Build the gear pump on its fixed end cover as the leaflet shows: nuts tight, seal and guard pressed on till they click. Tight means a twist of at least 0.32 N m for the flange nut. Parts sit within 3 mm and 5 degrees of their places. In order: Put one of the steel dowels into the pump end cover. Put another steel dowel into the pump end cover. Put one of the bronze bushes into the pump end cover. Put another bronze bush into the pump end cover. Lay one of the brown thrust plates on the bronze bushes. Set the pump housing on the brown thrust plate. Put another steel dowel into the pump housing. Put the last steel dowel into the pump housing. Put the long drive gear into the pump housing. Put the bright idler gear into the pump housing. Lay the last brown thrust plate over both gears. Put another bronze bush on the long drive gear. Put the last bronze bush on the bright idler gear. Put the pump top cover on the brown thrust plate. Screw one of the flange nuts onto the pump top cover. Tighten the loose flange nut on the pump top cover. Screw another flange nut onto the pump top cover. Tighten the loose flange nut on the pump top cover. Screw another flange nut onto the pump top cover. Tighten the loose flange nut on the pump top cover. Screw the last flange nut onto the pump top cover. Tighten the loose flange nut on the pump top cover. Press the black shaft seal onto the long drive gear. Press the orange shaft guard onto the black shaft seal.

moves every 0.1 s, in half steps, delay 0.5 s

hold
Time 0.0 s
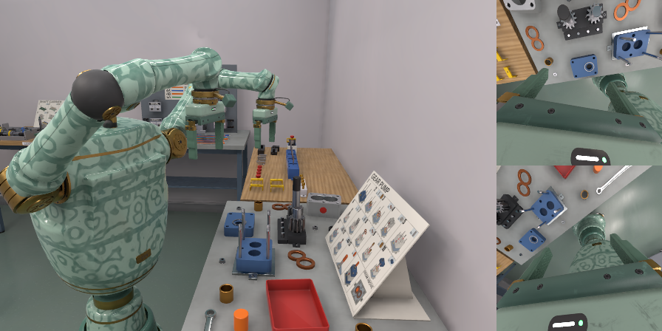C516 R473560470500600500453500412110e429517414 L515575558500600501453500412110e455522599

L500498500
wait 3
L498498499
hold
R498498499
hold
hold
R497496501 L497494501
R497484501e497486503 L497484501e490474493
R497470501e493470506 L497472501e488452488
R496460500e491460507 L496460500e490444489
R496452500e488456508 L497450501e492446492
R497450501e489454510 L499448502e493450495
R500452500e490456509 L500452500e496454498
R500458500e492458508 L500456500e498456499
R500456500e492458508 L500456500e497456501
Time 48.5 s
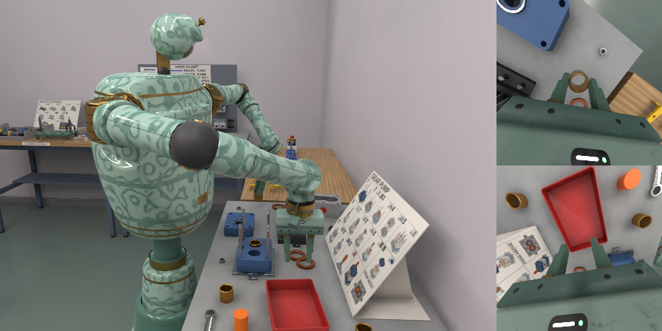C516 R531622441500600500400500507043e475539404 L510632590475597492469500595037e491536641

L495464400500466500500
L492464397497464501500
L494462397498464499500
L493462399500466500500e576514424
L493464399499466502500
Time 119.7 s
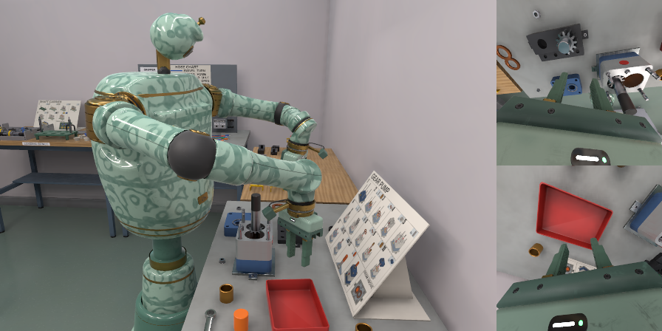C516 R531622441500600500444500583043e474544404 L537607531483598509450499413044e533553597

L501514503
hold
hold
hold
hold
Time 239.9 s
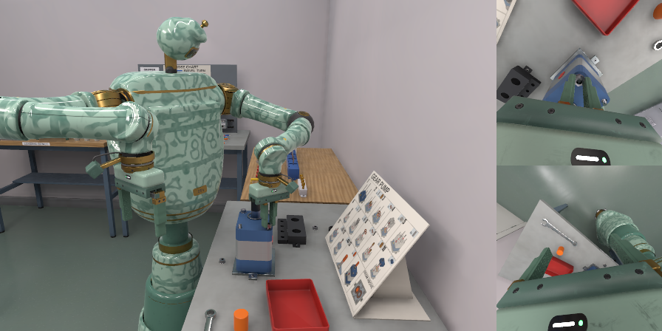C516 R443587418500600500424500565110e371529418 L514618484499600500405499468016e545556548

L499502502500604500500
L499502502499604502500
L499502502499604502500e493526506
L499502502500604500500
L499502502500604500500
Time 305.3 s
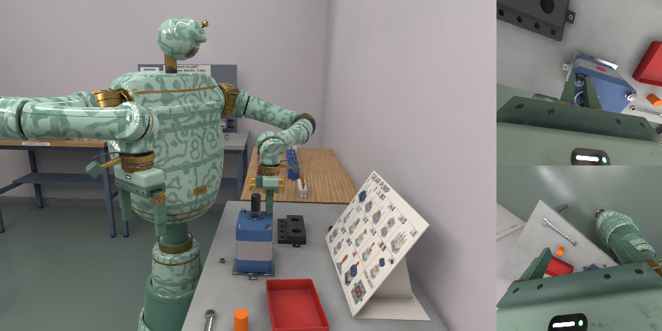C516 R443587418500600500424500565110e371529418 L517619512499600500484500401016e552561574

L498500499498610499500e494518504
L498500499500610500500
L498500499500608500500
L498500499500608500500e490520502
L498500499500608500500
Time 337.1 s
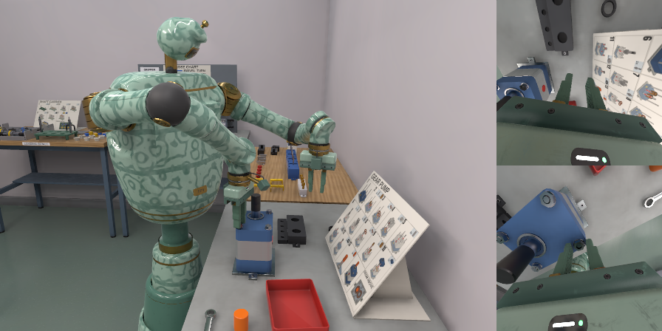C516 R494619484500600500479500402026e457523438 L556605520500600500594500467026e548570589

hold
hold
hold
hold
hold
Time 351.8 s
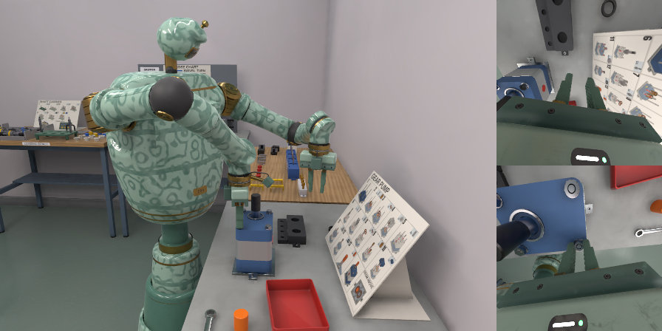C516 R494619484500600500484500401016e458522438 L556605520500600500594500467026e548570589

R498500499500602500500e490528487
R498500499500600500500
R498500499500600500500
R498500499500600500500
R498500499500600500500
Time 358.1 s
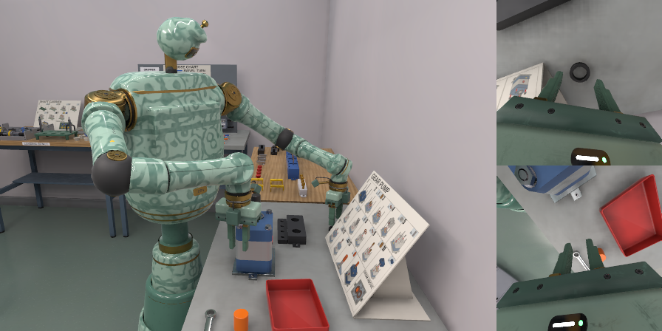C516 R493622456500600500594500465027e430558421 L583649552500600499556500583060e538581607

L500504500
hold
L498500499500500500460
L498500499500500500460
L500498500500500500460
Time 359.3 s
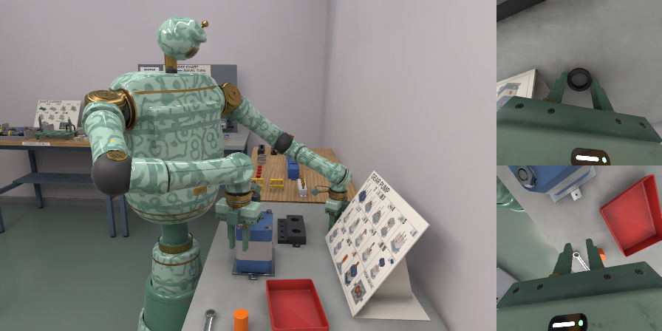C516 R493622456500600500594500465027e430558421 L583656552499600500556500583042e537583604

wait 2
L498482499
L498458499
L500430500
L499410502500500500500
L494398498
L488396493
L478402486
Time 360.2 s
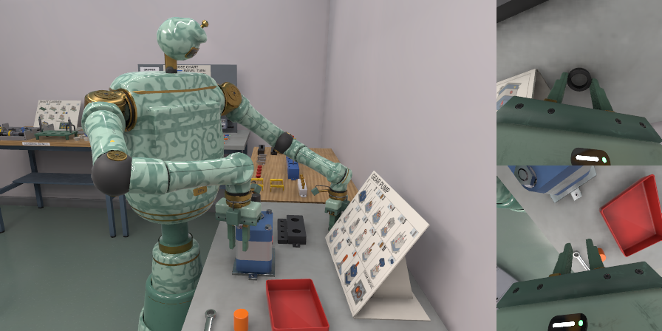C516 R493622456500600500594500465027e430558421 L583653552500600500556500583042e538582606

L464408478
L446420468
L432434460499500502500
L424450454
L417460449
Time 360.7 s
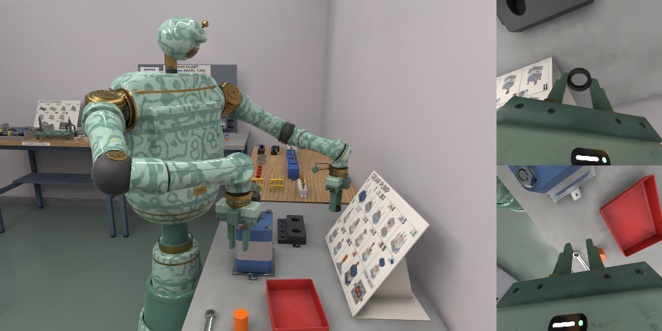C516 R493622456500600500594500465027e430558421 L581628551501600500556500583042e542570612

L414468448
L412470447
L411470444
L411472444
L412472447e515494430
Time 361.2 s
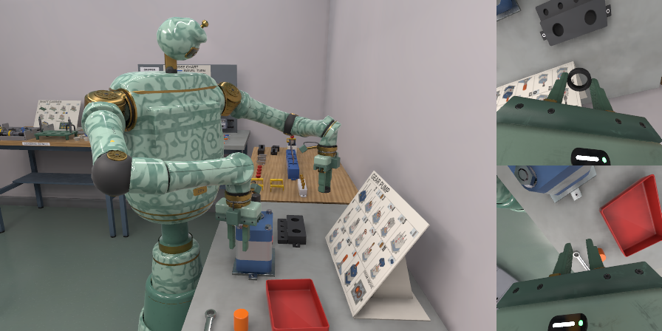C516 R493622456500600500594500465027e430558421 L564610541500600500556500583042e546564609

L412472447e513492423
L412472447e512484416
L412472447e507478412
L411472449e501476407
L413476450
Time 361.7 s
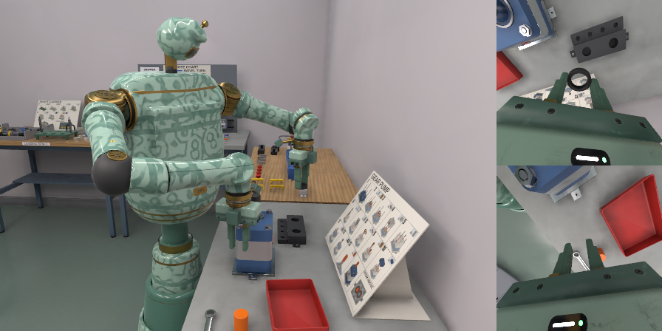C516 R493622456500600500594500465027e430558421 L540602526500600500556500583042e551562594

L426494455
L441510464
L463520480
L482522492
L494514498
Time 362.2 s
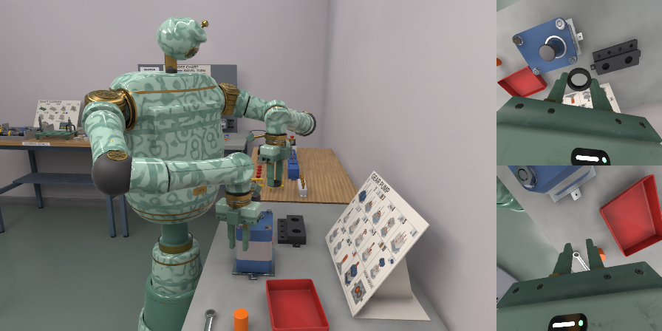C516 R493622456500600500594500465027e430558421 L516595512500600500556500583042e552556569

hold
L500500500
hold
hold
hold
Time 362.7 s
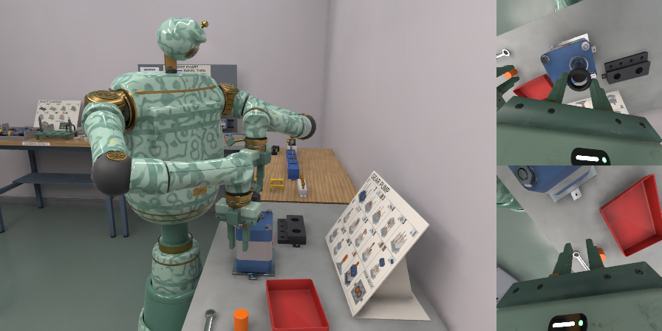C516 R493622456500600500594500465027e430558421 L505598505499600500556500583042e549559560

hold
L502502501
L504506500499500502500
L504512500
L504516502
L502522501e492526508
L500530500e487534505
L499540502
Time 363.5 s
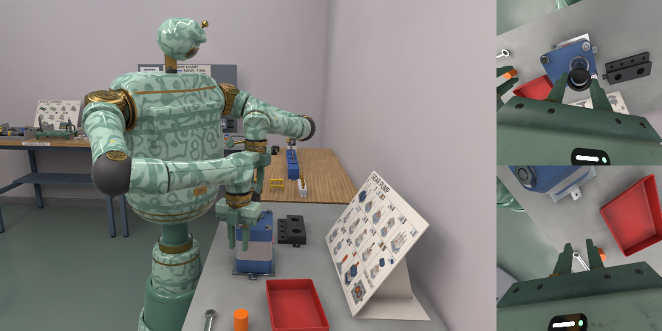C516 R493622456500600500594500465027e430558421 L505599505498600500556501583042e549560561

L499544502500500500500
L499544502
L499540502
L499532502
L500526500
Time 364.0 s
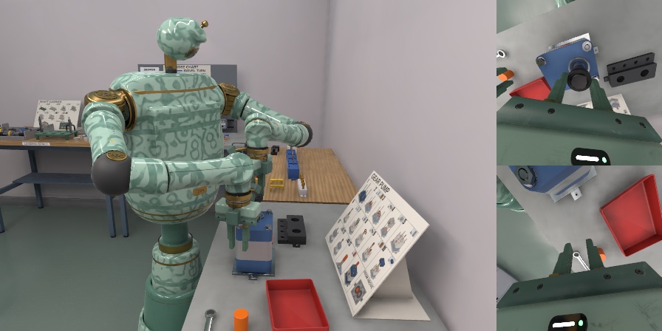C516 R493622456500600500594500465027e430558421 L506607505498600500556501583042e547568563

L500518500
L499510502
L499504502
hold
L499500502
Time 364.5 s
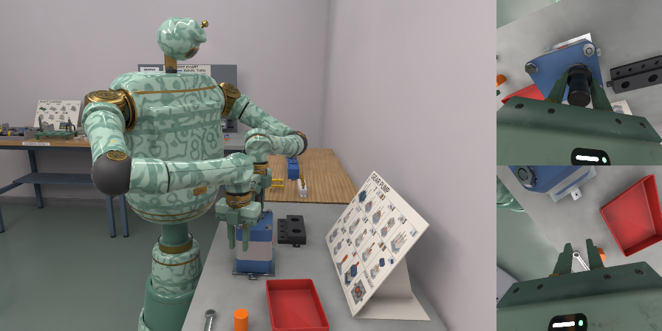C516 R493622456500600500594500465027e430558421 L506617505498600500556501583042e543576565

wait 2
L499502502
L499506502
L499512502
L499518502e489520506
L499522502
L499522502
hold
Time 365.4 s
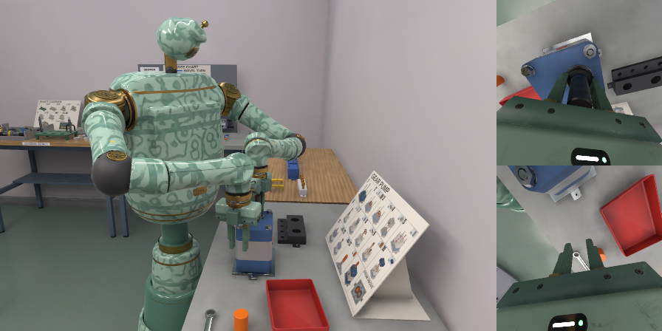C516 R493622456500600500594500465027e430558421 L506619505498600500556501583042e543577566

hold
hold
L499518502
L499514502
L499506502
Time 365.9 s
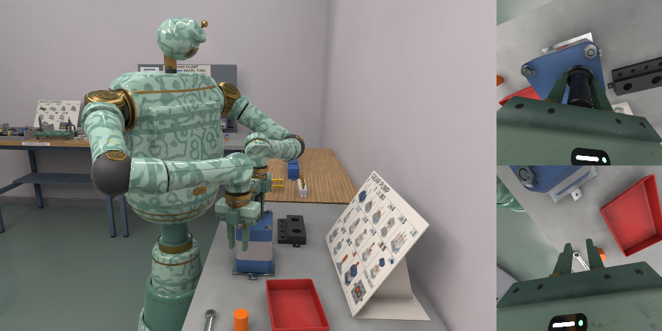C516 R493622456500600500594500465027e430558421 L506619505498600499556502583042e542578566

L499500502
L499496502500500500500
L499492502
hold
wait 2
L499492502500500500512
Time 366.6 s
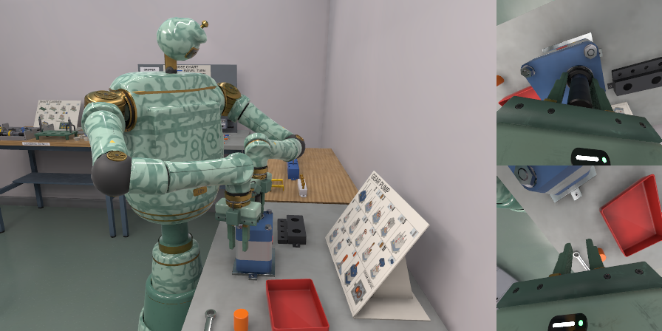C516 R493622455500600500594500465027e430558421 L506619505498600500556501583042e542578566

hold
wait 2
R501502492500500500526 L500490500
R501504477 L500474500
R502506455 L500450500
R504510434498498499500 L498424499
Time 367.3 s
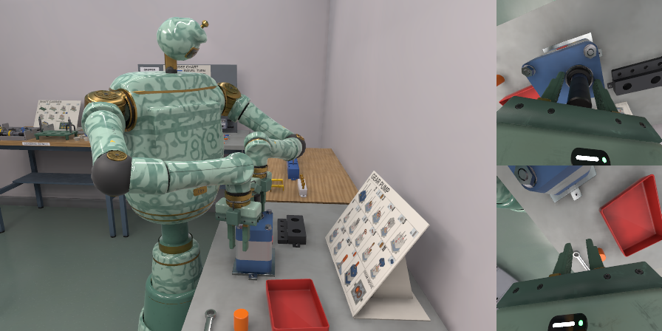C516 R493622456500600500594500465027e430558421 L506618505498600499556502583054e542577566

R505514422 L506408501e528426481
R506516415 L517408505
R505522422 L536426511
R503530432 L561454520
R503538447498498499500 L580484526
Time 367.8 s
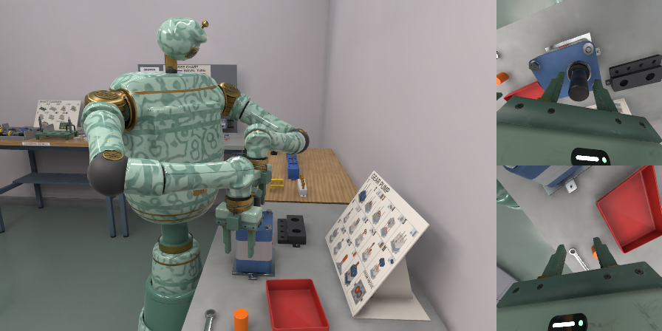C516 R494624446500600500594500466053e428558420 L506608505498600499556502583054e547568563

R503544462 L588508527
R501542478 L592522529501500498500e500528561
R501532492 L590528528e495532557
R501518498 L586534528e491532551
R500506500 L584538527501500498500e488534543
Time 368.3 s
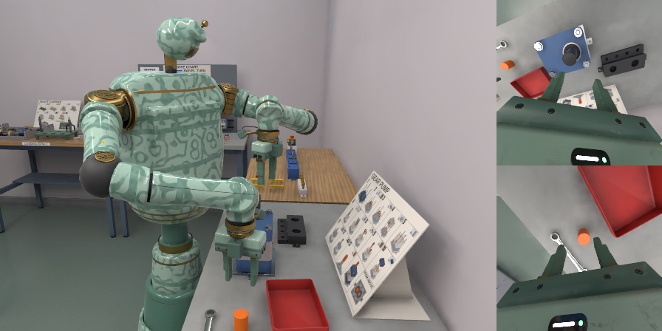C516 R495631426500600500594500467053e425559420 L519592509498600499556502583054e553555570

L575548523
L563558521
L548566516
L535572511
L519566506
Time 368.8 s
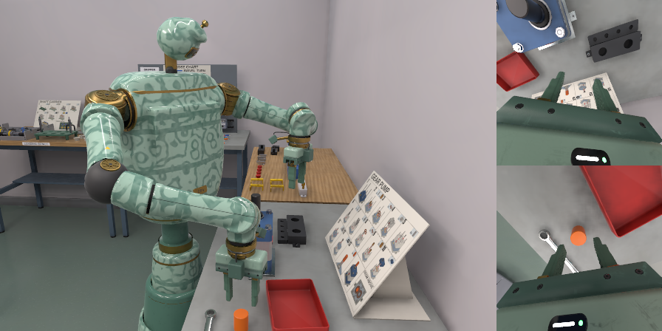C516 R495639423500600500594500467053e426563421 L543600516499600500556501583054e552563585

L508550501499500497500
L502530501
hold
hold
hold
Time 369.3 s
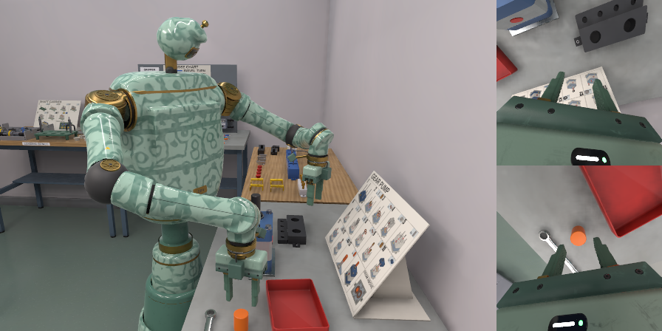C516 R495639423500600499594500467053e426563421 L556617520499600500556501583054e546575590

hold
L498500499
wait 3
R497508501
R497518501501500503500
R496528500
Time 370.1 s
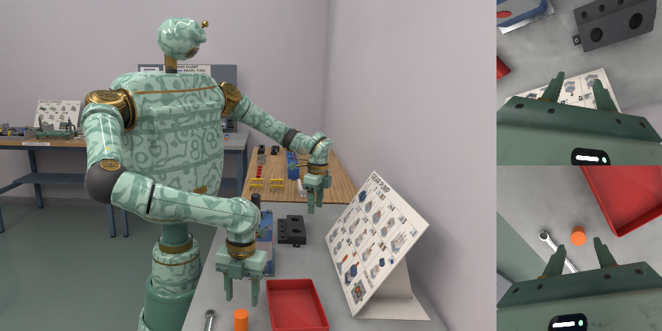C516 R495639423500600499594500467053e426563421 L556621520500600500556500583054e544577590

R496536500
R497536501
R499532502
R500528500
R500526500
R499522502
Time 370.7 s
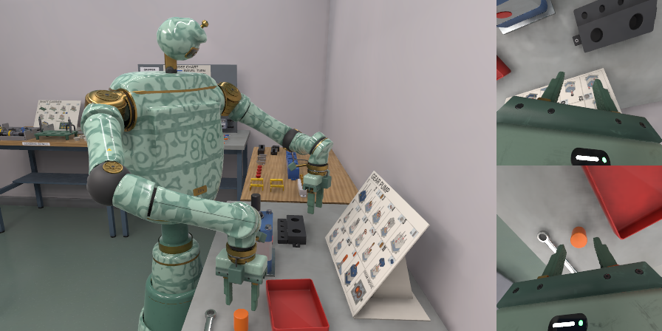C516 R495644423499600500594501467053e427566423 L556621520500600500556500583054e544577590

R500514500
hold
hold
R497500501500500500460
R497500501500500500460
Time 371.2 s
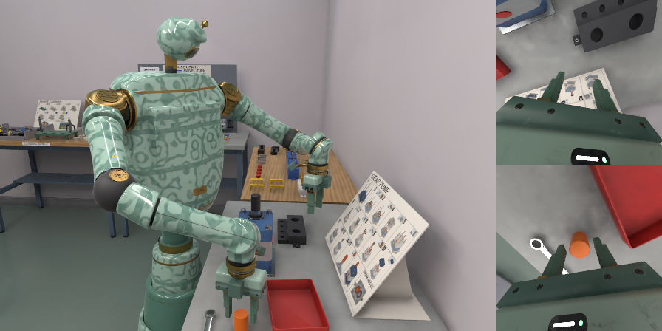C516 R494652423499600500594501467053e428570426 L556621520500600500556500583054e544577590

R500500500500500500460
R500498500500500500490
R500498500500500500490
R500498500500500500490
hold
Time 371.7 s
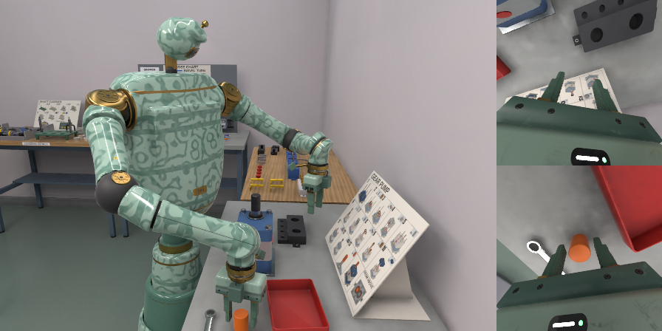C516 R494654423499600500594501467035e429571426 L556621520500600500556500583054e544577590

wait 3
R499482502
R498460506
R500434515
R503416528
R505414544
